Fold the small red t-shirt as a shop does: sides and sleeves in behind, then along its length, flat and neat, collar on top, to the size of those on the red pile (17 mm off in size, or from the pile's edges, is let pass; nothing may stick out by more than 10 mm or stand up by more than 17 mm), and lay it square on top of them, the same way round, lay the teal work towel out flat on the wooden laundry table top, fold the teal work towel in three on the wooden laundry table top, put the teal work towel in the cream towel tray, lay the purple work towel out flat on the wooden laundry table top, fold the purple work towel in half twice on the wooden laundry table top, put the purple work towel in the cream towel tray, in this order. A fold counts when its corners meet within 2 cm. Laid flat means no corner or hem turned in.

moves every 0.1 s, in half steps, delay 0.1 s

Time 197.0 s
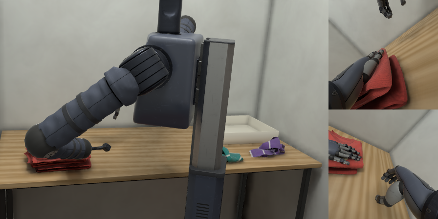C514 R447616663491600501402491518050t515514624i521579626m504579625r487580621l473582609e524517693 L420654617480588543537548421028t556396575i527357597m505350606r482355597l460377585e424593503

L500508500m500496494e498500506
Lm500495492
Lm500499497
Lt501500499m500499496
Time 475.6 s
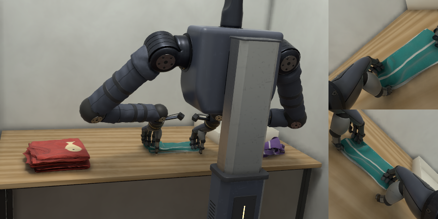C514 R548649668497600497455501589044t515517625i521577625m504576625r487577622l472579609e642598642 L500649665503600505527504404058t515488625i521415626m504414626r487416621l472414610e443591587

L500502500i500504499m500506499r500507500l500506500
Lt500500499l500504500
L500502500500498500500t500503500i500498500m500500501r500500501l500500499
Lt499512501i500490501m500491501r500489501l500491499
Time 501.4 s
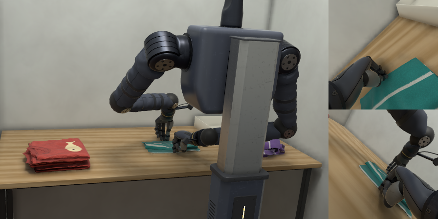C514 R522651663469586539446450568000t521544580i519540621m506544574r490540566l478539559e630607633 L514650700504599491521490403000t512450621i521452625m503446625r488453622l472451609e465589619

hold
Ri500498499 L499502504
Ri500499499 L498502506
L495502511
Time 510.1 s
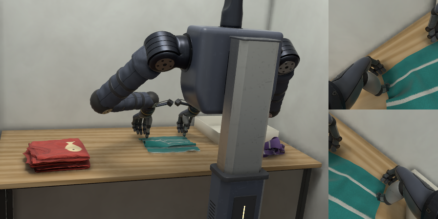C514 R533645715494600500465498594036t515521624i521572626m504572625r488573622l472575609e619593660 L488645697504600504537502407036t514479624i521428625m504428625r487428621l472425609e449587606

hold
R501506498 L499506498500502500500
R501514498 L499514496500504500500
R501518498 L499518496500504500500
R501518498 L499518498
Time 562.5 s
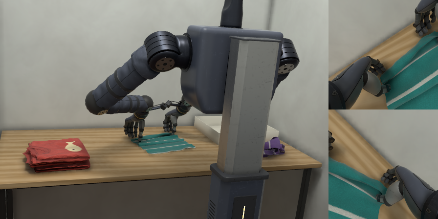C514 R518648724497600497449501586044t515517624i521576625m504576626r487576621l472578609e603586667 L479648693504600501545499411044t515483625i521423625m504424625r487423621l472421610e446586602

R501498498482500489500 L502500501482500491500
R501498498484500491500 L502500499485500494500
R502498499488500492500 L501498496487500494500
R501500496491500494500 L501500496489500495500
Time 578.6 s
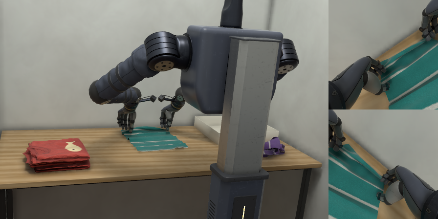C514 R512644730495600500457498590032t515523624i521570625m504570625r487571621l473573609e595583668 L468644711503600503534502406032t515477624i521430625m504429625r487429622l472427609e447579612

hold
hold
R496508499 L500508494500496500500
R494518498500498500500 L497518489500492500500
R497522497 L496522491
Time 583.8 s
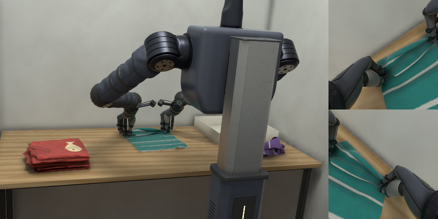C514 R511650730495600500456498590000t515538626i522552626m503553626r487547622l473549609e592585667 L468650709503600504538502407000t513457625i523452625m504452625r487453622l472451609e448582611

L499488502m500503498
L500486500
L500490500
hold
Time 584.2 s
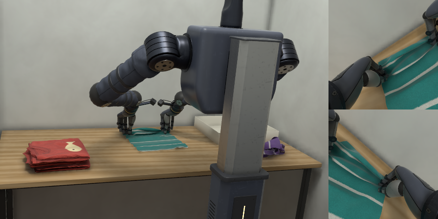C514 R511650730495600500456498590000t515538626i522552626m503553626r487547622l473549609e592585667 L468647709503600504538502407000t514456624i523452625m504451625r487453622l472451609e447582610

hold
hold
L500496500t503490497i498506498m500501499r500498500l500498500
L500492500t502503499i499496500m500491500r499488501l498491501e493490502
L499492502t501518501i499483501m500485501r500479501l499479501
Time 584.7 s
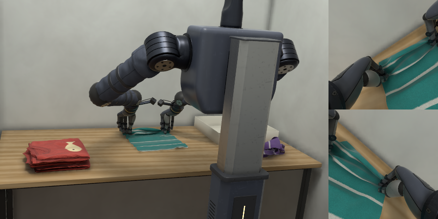C514 R511650730495600500456498590000t515538626i522552626m503553626r487547622l473549609e592585667 L468646709503600504538502407000t514456624i522450626m504449625r487449622l472448610e447580611

L499496502t501523501i500479501m500482501r500478500l500478500
Lt501518500i499481499m500485500r501486499l502486499
Lr501493499l502493499
L500500500
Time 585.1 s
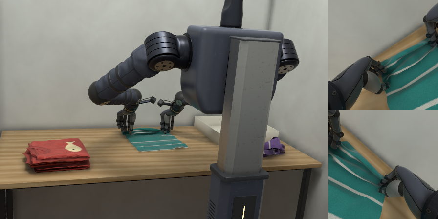C514 R511650730495600500456498590000t515538626i522552626m503553626r487547622l473549609e592585667 L468646709503600504538502407033t515477625i521429626m504429625r488428621l472427610e446580611

Lr500499500
hold
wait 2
L500508500
L500514500
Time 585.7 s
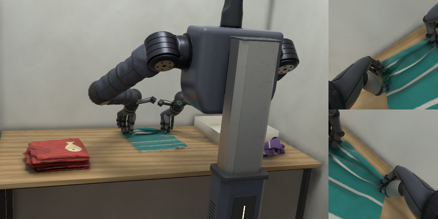C514 R511650730495600500456498590000t515538626i522552626m503553626r487547622l473549609e592585667 L468646709503600504538502407035t515478624i521428625m504428625r488427621l473426609e446580611

L500516500
L500514500
L500512500
L500510500
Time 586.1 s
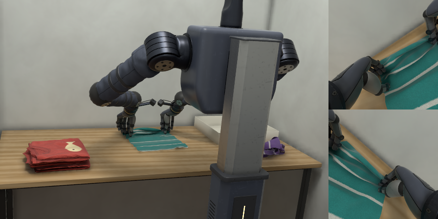C514 R511650730495600500456498590000t515538626i522552626m503553626r487547622l473549609e592585667 L468649709503600504538502407035t515478624i521428625m504428625r488427621l473426609e447581611

hold
L501504502
hold
hold
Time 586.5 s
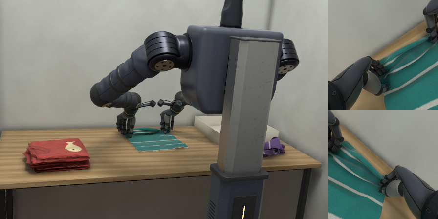C514 R511650730495600500456498590000t515538626i522552626m503553626r487547622l473549609e592585667 L468650709503600504538502407036t515479624i521428625m504428625r488427621l473426609e448582611

L500502500
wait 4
Lt501501500
hold
hold
L499502504t501510501i500491500m500490500r500492500l500492500
L498502506t501518500i500486500m500482500r500486500l500488500
L498504506t500519500m500481499
L498504506t500515499m500493500
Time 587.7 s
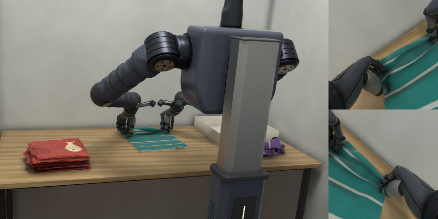C514 R511650730495600500456498590000t515538626i522552626m503553626r487547622l473549609e592585667 L468650710503600504538502407059t516490625i521417626m504415625r488417622l472416610e448581612

L498502506t500509499m500501500l500498500
L498502506t500501500i500501500m500500501r500502500l500500499
L498502506t500484500i500506500m500502500r500504500l500502500
L496502505t501470498i500512499m500504499
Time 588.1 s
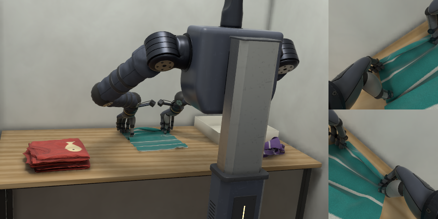C514 R511650730495600500456498590000t515538626i522552626m503553626r487547622l473549609e592585667 L467650711503600504538502407071t515499624i521415625m504412625r488414621l473414609e449581612

L496502507t502460494i500517498m500508499
L496502507t502473495i500514498m500510499r500506500l500506500
L498500508t500491498m500510500r500511500l500511500
L498500506t498528504i500484501m500497501r500497500l500497500
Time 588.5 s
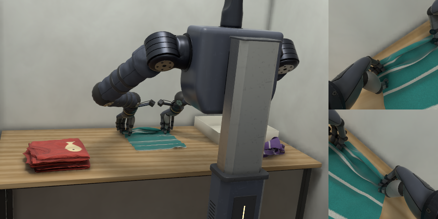C514 R511650730495600500456498590000t515538626i522552626m503553626r487547622l473549609e592585667 L467650712503600503538502407019t517461620i521433624m504421624r488420622l472419609e450581613

Lt498532505i500480502m500490502r500491500l500491500
Lm500488501
Lt500513500
Lt500507500l500499500
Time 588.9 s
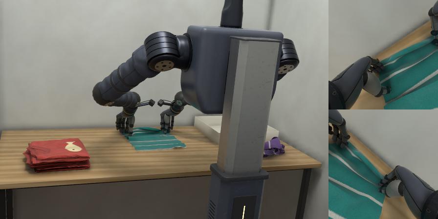C514 R511650730495600500456498590000t515538626i522552626m503553626r487547622l473549609e592585667 L467650712503600504538502407059t515489625i521415625m504414626r488415622l472412609e450581614

Lt500506500m500501500
hold
Lm500502500
hold
Lt500501499
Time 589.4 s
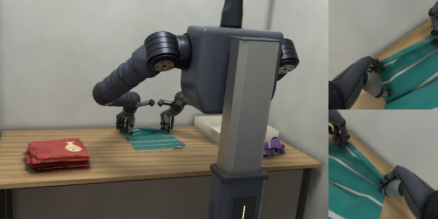C514 R511650730495600500456498590000t515538626i522552626m503553626r487547622l473549609e592585667 L467650712503600503538502407066t515495624i521414625m504414625r488414622l472411609e450581614

L500500500t500500499
L500494500
L499490502t500498500l500499500
L499488502
L499492502
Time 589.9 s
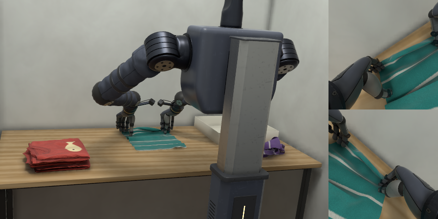C514 R511650730495600500456498590000t515538626i522552626m503553626r487547622l473549609e592585667 L467649712503600504538502407066t515495624i521414625m504414625r488414622l472411609e449581613

hold
hold
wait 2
L504498495500502500500t500493501i500505500m500506500r500506500l500504500
L506498487500506500500t500497501i500501500m500501500l500506500
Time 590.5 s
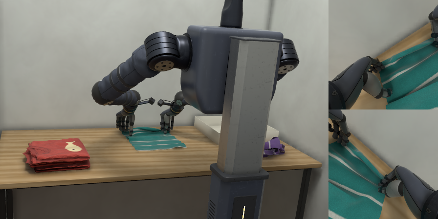C514 R511650730495600500456498590000t515538626i522552626m503553626r487547622l473549609e592585667 L467647712503600504537502407062t515492624i521415625m504415626r488415622l472413610e449580613

L505500483t500489500i500505500m500502500r500505500l500505499
L507500483t500498500m500504500r500503500l500496499
L506500487t500497500i500505500m500505500r500505500l500501499
L503502488t500497500i500505500m500505500r500504500
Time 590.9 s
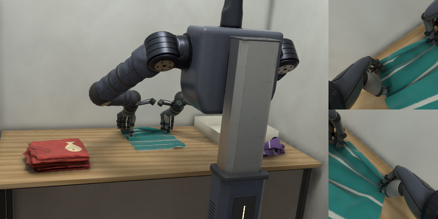C514 R511650730495600500456498590000t515538626i522552626m503553626r487547622l473549609e592585667 L468647709503600504535502406051t515486625i521420625m504420626r488421622l472415610e447581610

Lt500494499m500502499l500506499
Lt501480496i500510498m500505498l500503500
Lt500496500i500503500m500502500l500502500
Lt500504501i500499500
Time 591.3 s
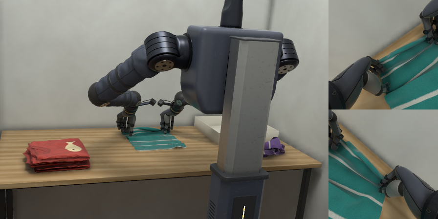C514 R511650730495600500456498590000t515538626i522552626m503553626r487547622l473549609e592585667 L468648708503600504535502406033t516473623i521428625m504424624r488424622l473421609e446581610

hold
hold
L500506500
L502510501t500501500
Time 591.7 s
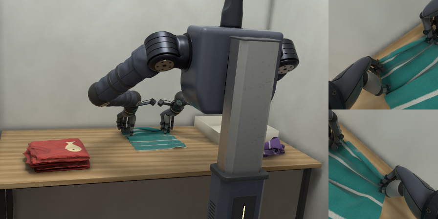C514 R511650730495600500456498590000t515538626i522552626m503553626r487547622l473549609e592585667 L468648708503600504535502406042t515481625i521424625m504424625r488424622l473422609e446581610

L502512501
L500510500
hold
L499504502
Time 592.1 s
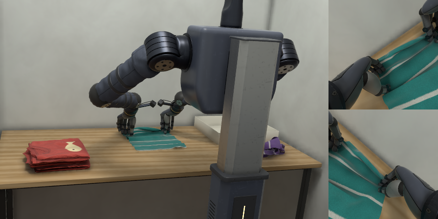C514 R511650730495600500456498590000t515538626i522552626m503553626r487547622l473549609e592585667 L468650708503600504535502406043t515482625i521424625m504424625r488424622l473422609e447582610

hold
hold
Lt500496500i500504500m500504500r500504500l500504500
Lt500495500m500505500r500505500l500505500
Lt500495500i500504500m500505500r500505500l500505500
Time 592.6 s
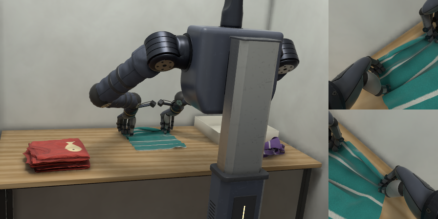C514 R511650730495600500456498590000t515538626i522552626m503553626r487547622l473549609e592585667 L468650708503600503535502406040t515481625i521426625m504426625r488426622l473424609e447582610

Lt500495500i500504500m500505500r500505500l500505500
Lt500495500i500504500m500505500r500505500l500505500
Lt500495500i500504500m500505500r500505500l500505500
Lt500495500i500504500m500505500r500505500l500505500
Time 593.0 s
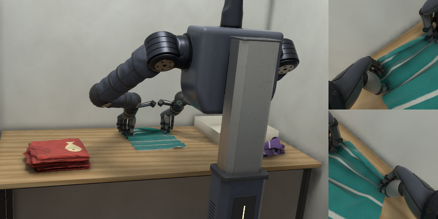C514 R511650730495600500456498590000t515538626i522552626m503553626r487547622l473549609e592585667 L468650708503600503535502406029t515476625i521431625m504432625r488432622l472431609e447582610

Lt500495500i500504500m500505500r500505500l500505500
Lt500494500i500504500m500505500r500505500l500505500
Lt500494500i500504500m500505500r500505500l500505500
Lt500494500i500504500m500505500r500505500l500505500
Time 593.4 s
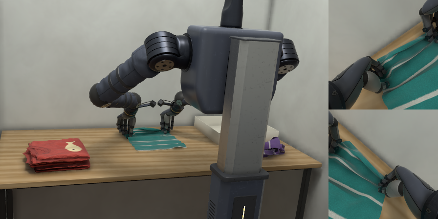C514 R511650730495600500456498590000t515538626i522552626m503553626r487547622l473549609e592585667 L469650708503600503535502406018t515471625i521436625m504439625r488438622l472437609e447582610

Lt500494500i500504500m500505500r500505500l500505500
Lt500494500i500504500m500505500r500505500l500505500
Lt500494499i500505500m500505500r500505500l500505500
Lt500493499i500505500m500506499r500505500l500506500
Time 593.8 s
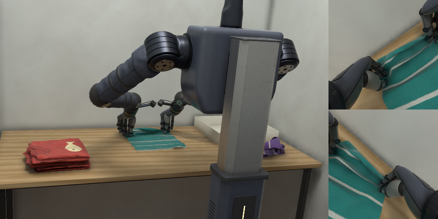C514 R511650730495600500456498590000t515538626i522552626m503553626r487547622l473549609e592585667 L469650708503600504535502406007t515465625i521441625m504444626r488445622l472443609e447582610

Lt500493499i500505500m500506499r500505500l501506500
Li500505500m500506500r500506500l501505500
Lt500495500i500506500
Lt500498499i500506499m500501499
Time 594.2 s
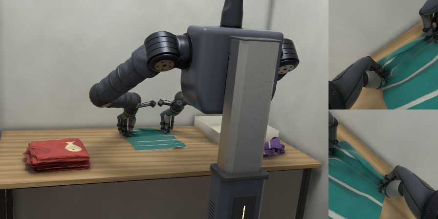C514 R512650730495600500456498590000t515538626i522552626m503553626r487547622l473549609e592585667 L468650708503600504535502406000t515463625i521446626m504449626r487451622l473450609e447582610

Lt500495499i500506499m500502499
Lt500489497m500504498
Lt500484495i499507497m501506498
Lt501481493i499508496m501506497
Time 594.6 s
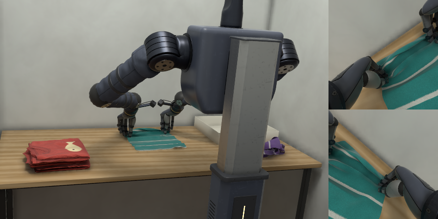C514 R512650730495600500456498590000t515538626i522552626m503553626r487547622l473549609e592585667 L469650708503600504535502406000t515463626i521449626m503450626r488453622l473451609e447582610

hold
hold
Lt501480494
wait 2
Lm500506498
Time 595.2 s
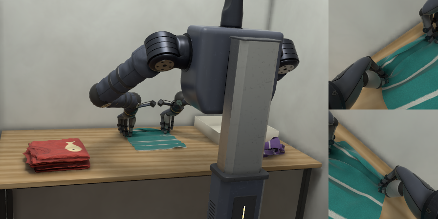C514 R512650730495600500456498590000t515538626i522552626m503553626r487547622l473549609e592585667 L469649708503600504535502406000t515463626i521449626m504450626r488453622l473451609e447582610

hold
hold
Lt501480493
Li500508497
hold
Li499508497
Lm501506497
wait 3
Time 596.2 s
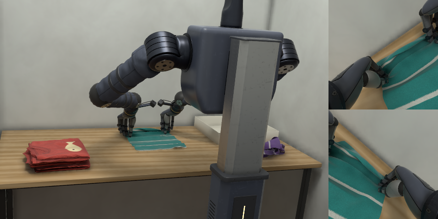C514 R511650730495600500456498590000t515538626i522552626m503553626r487547622l473549609e592585667 L469649708503600504535502406000t515463626i521449626m504451626r488453622l473451609e447582610

hold
L498502499
L498498501
L497494503
L499490504
L499490504
L499492504
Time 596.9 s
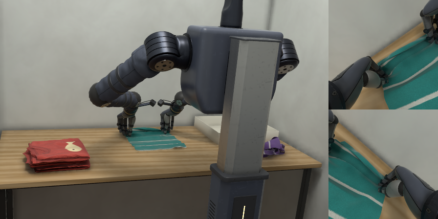C514 R511650730495600500456498590000t515538626i522552626m503553626r487547622l473549609e592585667 L468648708503600504535502406000t515463626i521449626m504451626r488453622l473451609e447581610

hold
hold
hold
Lt501483495i500506498m500504498r500498500l499498500
Lt500496498i501492502m500493500r499488501l498491501
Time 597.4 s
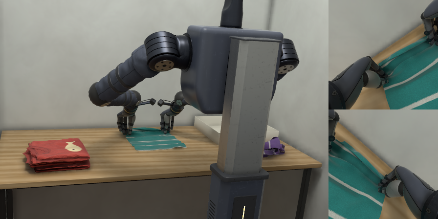C514 R511650730495600500456498590000t515538626i522552626m503553626r487547622l473549609e592585667 L468647709503600504535502406000t515463626i521449626m504451626r488453622l473451609e447581610

Lt500511499i500483501m500484500r499478501l498480501
Lt500517499i500483500m501481500r500477500l500479500
Lt500518499i500483498m501486499
Lt500510499m500490499r501493499l501492499
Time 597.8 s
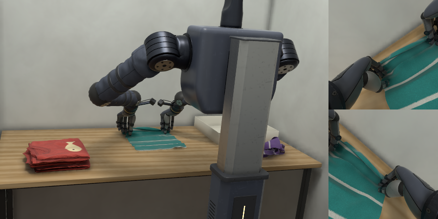C514 R511650730495600500456498590000t515538626i522552626m503553626r487547622l473549609e592585667 L468647709503600504535502406025t515474625i521434626m504434626r487430622l471430610e447581610

Ll501496499
Lt500501500i500499500
Lm500499500
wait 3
L500498500
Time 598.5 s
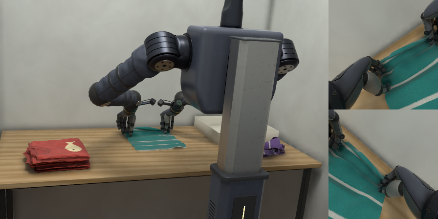C514 R511650730495600500456498590000t515538626i522552626m503553626r487547622l473549609e592585667 L468647709503600504535502406038t515480624i521427625m504427625r488426622l472425609e447581610

hold
L499496502
L499494502
L501492502500502500500
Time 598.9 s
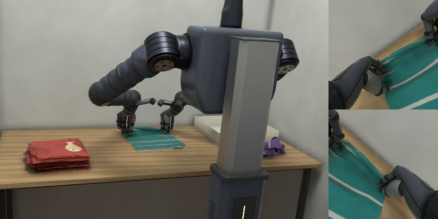C514 R511650730495600500456498590000t515538626i522552626m503553626r487547622l473549609e592585667 L468646709503600504535502406038t515480624i521427625m504427625r488426622l472425609e447581610

L504492501501504498500
L507494504502504494500
L507494504502504494500
L505494504502506494500e492490500
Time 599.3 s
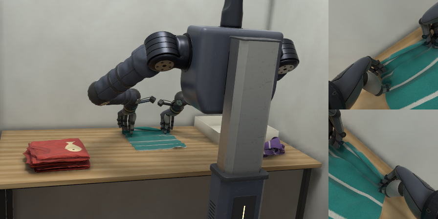C514 R511650730495600500456498590000t515538626i522552626m503553626r487547622l473549609e592585667 L469645709506600504533502406038t515480624i521427625m504427625r488426622l472425609e446580610

L505494504502506494500
L503496503501504496500
hold
hold
